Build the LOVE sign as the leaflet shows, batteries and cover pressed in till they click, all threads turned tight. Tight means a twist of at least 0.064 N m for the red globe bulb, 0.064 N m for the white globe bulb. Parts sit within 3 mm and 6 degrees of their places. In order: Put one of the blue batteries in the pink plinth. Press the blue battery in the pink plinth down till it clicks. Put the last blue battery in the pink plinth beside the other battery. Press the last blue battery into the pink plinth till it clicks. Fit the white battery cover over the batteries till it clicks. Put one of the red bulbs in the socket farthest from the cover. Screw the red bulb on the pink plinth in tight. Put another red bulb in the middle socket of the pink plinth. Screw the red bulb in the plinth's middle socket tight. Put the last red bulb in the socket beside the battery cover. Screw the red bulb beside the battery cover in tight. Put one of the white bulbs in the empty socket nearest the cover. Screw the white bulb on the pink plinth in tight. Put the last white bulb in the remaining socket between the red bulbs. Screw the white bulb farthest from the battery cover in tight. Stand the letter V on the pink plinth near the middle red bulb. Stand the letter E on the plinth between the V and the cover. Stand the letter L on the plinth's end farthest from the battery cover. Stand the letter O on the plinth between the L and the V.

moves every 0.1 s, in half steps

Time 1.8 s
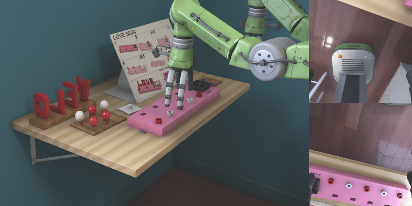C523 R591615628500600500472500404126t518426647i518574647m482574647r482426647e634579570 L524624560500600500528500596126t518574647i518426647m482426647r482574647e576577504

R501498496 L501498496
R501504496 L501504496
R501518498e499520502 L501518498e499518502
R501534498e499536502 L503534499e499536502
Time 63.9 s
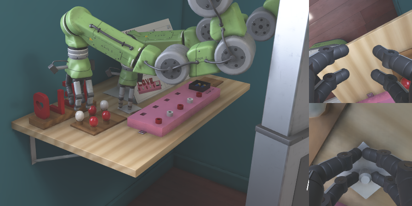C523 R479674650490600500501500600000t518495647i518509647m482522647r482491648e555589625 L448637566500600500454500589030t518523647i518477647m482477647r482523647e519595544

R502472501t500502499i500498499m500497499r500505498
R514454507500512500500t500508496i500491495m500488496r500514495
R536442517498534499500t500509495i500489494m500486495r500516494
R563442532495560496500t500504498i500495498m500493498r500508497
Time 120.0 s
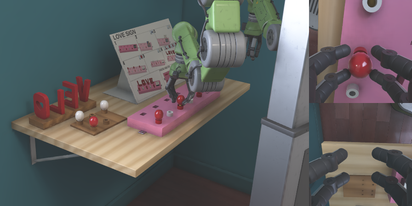C523 R610637709500600500451500413030t518477646i518523647m482523646r482477647e619597636 L532662639500600500405500530025t518520647i518479647m482479647r482521646e544611564

L501498498500384500500
L501500498500384500500
L501498498500382500500
L501498498500384500500
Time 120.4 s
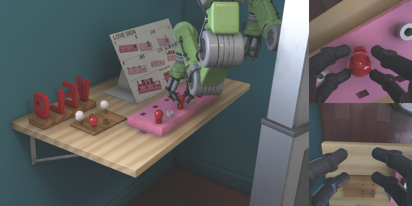C523 R610637709500600500451500413030t518477646i518523647m482523646r482477647e619597636 L532661640500600500416500446025t518520647i518479647m482479647r482521646e544614565

L499498497500384500500
L499498497500384500500
L499500497500384500500
L501500498500384500500
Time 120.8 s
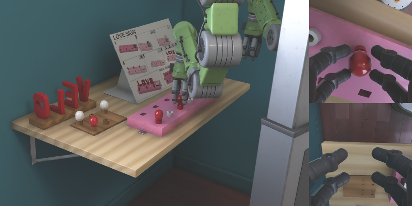C523 R610637709500600500451500413030t518477646i518523647m482523646r482477647e619597636 L532661640500600500487500401025t518520647i518479647m482479647r482521646e544617566

L501498498500382500500
L501498496500384500500
L499498496500394500500
L499498497500424500500
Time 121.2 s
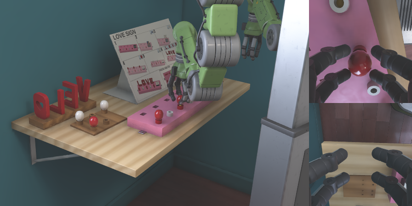C523 R610637709500600500451500413030t518477646i518523647m482523646r482477647e619597636 L532661639500600500566500425025t518520647i518479647m482479647r482521646e544619566

L501500498502452501500
L501500498502464501500
L501498498500466500500
L499498497500466500500
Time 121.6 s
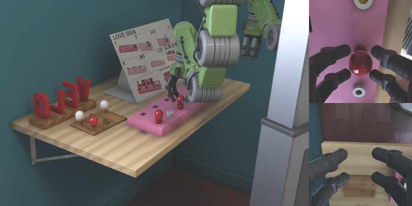C523 R610637709500600500451500413030t518477646i518523647m482523646r482477647e619597636 L532661640500600500587500450025t518520647i518479647m482479647r482521646e544620566

L499500497500466500500
L499500497500474500500
L501498498500488500500
hold
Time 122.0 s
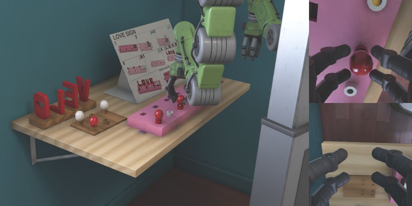C523 R610637709500600500451500413030t518477646i518523647m482523646r482477647e619597636 L532661640500600500594500467025t518520647i518479647m482479647r482521646e543624567

hold
hold
hold
hold
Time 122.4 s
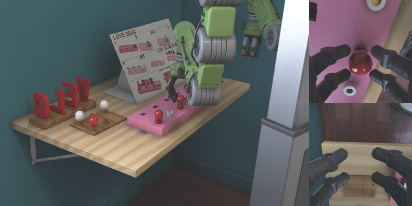C523 R610637709500600500451500413030t518477646i518523647m482523646r482477647e619597636 L532661639500600500594500467025t518520647i518479647m482479647r482521646e544624567

L499500497
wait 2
Lt500499500i500501500
Lt500495500i500505500m500505500r500495500
hold
Lt500495500i500505500m500505500
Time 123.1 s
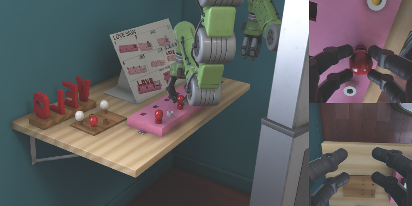C523 R610637709500600500451500413030t518477646i518523647m482523646r482477647e619597636 L532661639500600500594500466017t518516647i518483647m482483647r482517646e544624567

Lt500495500i500506500m500505500r500495500
Lt500495500i500506500m500505500r500495500
Lt500500499i500501500m500505500r500495500
Lt500501499i500500499m500505500r500495500
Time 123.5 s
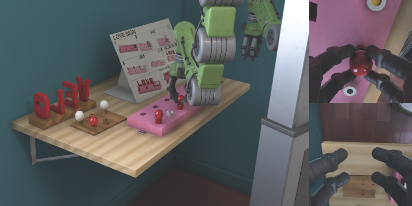C523 R610637709500600500451500413030t518477646i518523647m482523646r482477647e619597636 L532661639500600500594500466013t518515647i518485648m482488647r482512647e544624567

Lm500505500r500495500
Lm500503500r500495500
L499498496m500500499r500494500
Li500502499m500503499r500498499
Lt500496499i500508498m500508497r500494497
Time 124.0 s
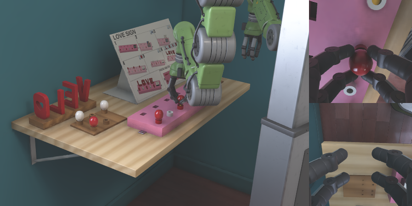C523 R610637709500600500451500413030t518477646i518523647m482523646r482477647e619597636 L532661639500600500594500466015t519515646i518484647m482490647r482508647e544624567

Lt500495498i500509497m500509497
Lm500507497r500494497
L501498498500530500500t500495498m500505498
L501498498500578500500
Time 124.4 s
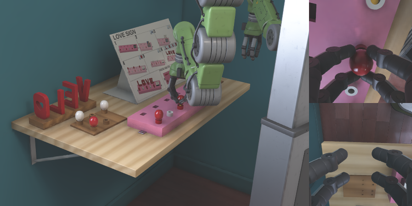C523 R610637709500600500451500413030t518477646i518523647m482523646r482477647e619597636 L532661639500600500591500458013t519515646i518486647m482493646r482507646e544624567

L501498498500606500500
L501498496500616500500i500509497m500505498
L501500496500616500500t499494498i500511496m500506497r500493497
L501500496501618498500m500508497
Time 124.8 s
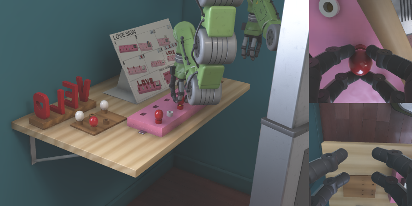C523 R610637710500600500451500413030t518477646i518523647m482523646r482477647e619597636 L532661640499600500531500405012t519514646i518485647m482493646r482507646e544623567

L502498494501616498500
L502498494500616500500
L502500494500618500500t500495498
L502500494498616499500
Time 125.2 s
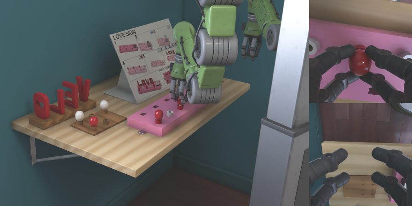C523 R610637710500600500451500413030t518477646i518523647m482523646r482477647e619597636 L532661640500600500447500415012t518513646i518485647m482493646r482506646e544622566

L503500492498618499500
L503500492500618500500
L501500492500616500500i500513495
L501500492500616500500
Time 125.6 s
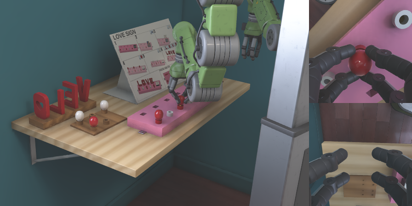C523 R610637710500600500451500413030t518477646i518523647m482523646r482477647e619597636 L532661640500600500401500487011t519513646i518486647m482493646r482506646e544620566

L499500491500616500500
L499500491500616500500
L497500490499616502500
L496500492499616502500
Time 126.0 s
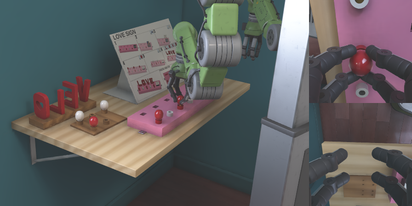C523 R610637710500600500451500413030t518477646i518523647m482523646r482477647e619597636 L533662640500600500426500567011t519514646i518487647m482494646r482507646e544618566

L494500492500618500500
L494500494500618500500
R499498497 L494500494500616500500
L495500496500616500500i500510496m500506498
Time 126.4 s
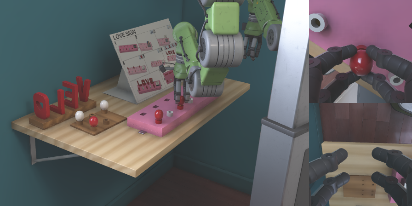C523 R610637709500600500451500413030t518477646i518523647m482523646r482477647e619597636 L533662639501600500504500600010t519514646i518488646m482494646r482507646e544615565

L495500496500618500500
L495500496502618501500
L497500497502616501500
L497500497500616500500
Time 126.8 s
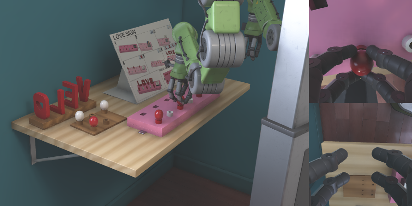C523 R610637709500600500451500413030t518477646i518523647m482523646r482477647e619597636 L532662639501600500573500569010t519514646i518488646m482494646r482507646e544612564

L499500497500616500500
L499500497502616501500
L499500497502596501500
L501500498500564500500
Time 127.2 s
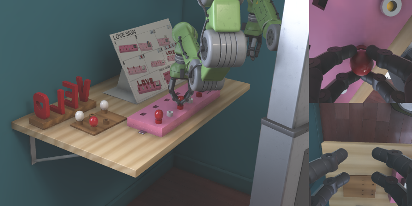C523 R610637709500600500451500413030t518477646i518523647m482523646r482477647e619597636 L532662639500600500599500484011t519514646i518487646m482494646r482507646e544609564

L501500496500544500500
L501500496500536500500i500508496m500504498r500495498
L501500496500536500500i500510496m500505498r500494498
L501500498500536500500t499493497i500511495m500506497
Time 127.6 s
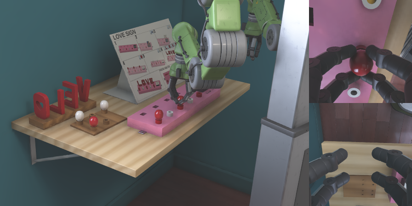C523 R610637710500600500451500413030t518477646i518523647m482523646r482477647e619597636 L532662639500600500589500454011t519514646i518487646m482494646r482507646e544608564

L501500496500532500500t499494498
Lt499495498i500510496m500505498
L501500496500504500500
Lt499495498i500511495m500507497
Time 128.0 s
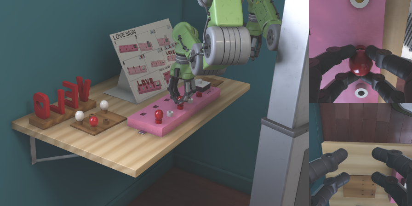C523 R610637709500600500451500413030t518477646i518523647m482523646r482477647e619597636 L532662639500600500581500442011t519513646i518486646m482493646r482506646e544597563

hold
Lt500496499i500507497m500505498r500497499
Lt500499500i500502500m500501500r500499500
Lt500501500i500499500m500499500r500501500
Lt500502500i500499500m500498500r500502500
Lt500502500i500498500m500498500r500503500
Lt500503500i500498500m500497500r500503500
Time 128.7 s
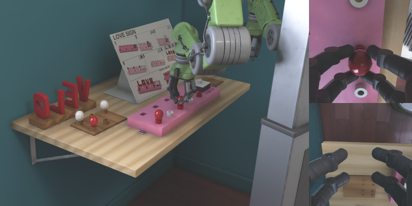C523 R610637709500600500451500413030t518477646i518523647m482523646r482477647e619597636 L532662639500600499581500442016t519515646i518484647m482491646r482508646e544597563

Lt500507500i500494500m500490500r500511500
Li500494499m500486500r500512500
Lt500503501m500486500
Li500499500m500494500
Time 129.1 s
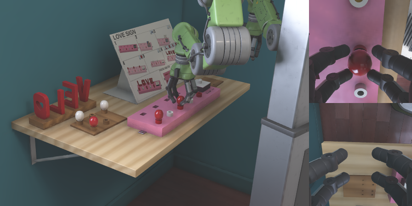C523 R610637709500600500451500413030t518477646i518523647m482523646r482477647e619597636 L532662639500600499582500442028t519522646i518478646m482480646r482519646e544597563

L499498497500486500500i500501500m500499500
L499498497502442501500m500502500
L501498498502402501500
L501500498500386500500i500501500
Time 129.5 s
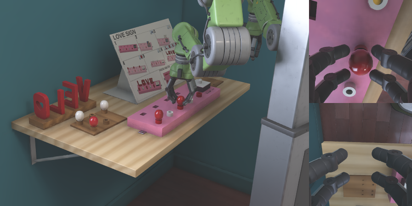C523 R610637709500600500451500413030t518477646i518523647m482523646r482477647e619597636 L532662639500600500595500468026t519521647i518479646m482479646r482521646e544599563

L501500498500384500500
L499498497500384500500
L499498497500384500500
L501498498502382501500
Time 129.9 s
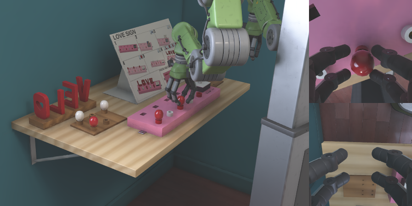C523 R610637709500600500451500413030t518477646i518523647m482523646r482477647e619597636 L532662639500600499580500560026t519521647i518479646m482479646r482521646e544602563

L501500498502384501500
L501500496500384500500
L499498497500384500500
L501498498500382500500
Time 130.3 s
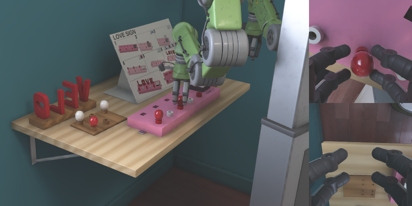C523 R610637709500600500451500413030t518477646i518523647m482523646r482477647e619597636 L532662639500600500505500600026t519521647i518479646m482479646r482521646e544606563

L501500498500382500500
L501500498500384500500e499508504
L501500498500384500500
L499498497500384500500
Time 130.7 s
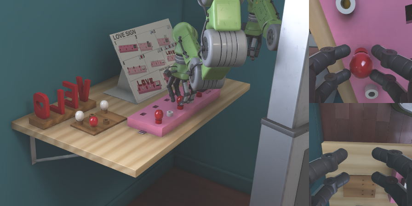C523 R610637709500600500451500413030t518477646i518523647m482523646r482477647e619597636 L532662639500600500427500568026t519521647i518479646m482479646r482521646e544609563

L499498497500384500500
L501500498500384500500
L501500498500382500500
L501498498500384500500
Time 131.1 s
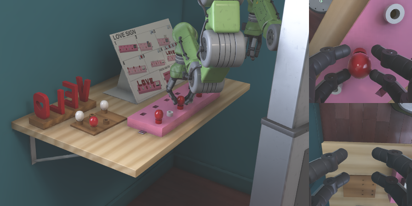C523 R610637709500600500451500413030t518477646i518523647m482523646r482477647e619597636 L532662639500600500401500487026t519521647i518479646m482479646r482521646e544612564

Re500502500 L501498498500384500500e499506504
L499500497500384500500
L499500496500384500500
L501498498500384500500
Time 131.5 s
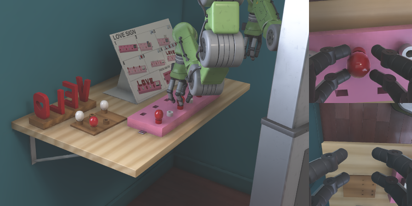C523 R610637709500600500451500413030t518477646i518523647m482523646r482477647e619598636 L532662639500600500446500416026t519521647i518479646m482479646r482521646e544614564

L501498498500384500500
L499500497500382500500
L499500497500384500500
L501498498502384501500
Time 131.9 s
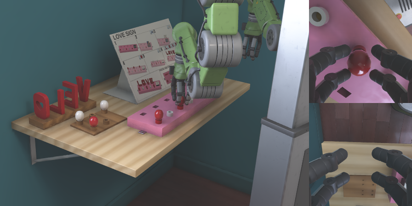C523 R610637709500600500451500413030t518477646i518523647m482523646r482477647e619598636 L532662639500600499530499405026t519521647i518479646m482479646r482521646e544617565

L501498498502394501500
L501500498500426500500
L499500497500456500500
L499500496500468500500
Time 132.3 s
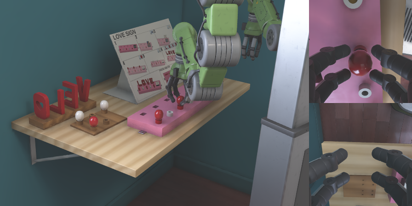C523 R610637709500600500451500413030t518477646i518523647m482523646r482477647e619598636 L532662639500600500578500437026t519521647i518479646m482479646r482521646e544619566

L501498498500470500500
L501498498500470500500e499510504
L499500497500470500500
L499500497500470500500
